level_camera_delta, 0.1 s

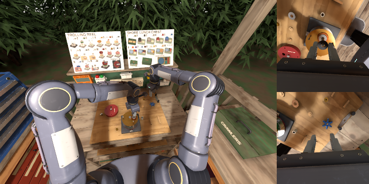R 114 539 530, 0 100 0, 67 0 74, 38. L -33 555 359, 0 100 0, 39 0 -92, 29. Base. Camera 723, 0 70 71, 100 0 0

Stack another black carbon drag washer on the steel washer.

R500500500 L500502500500500500471 B500500500
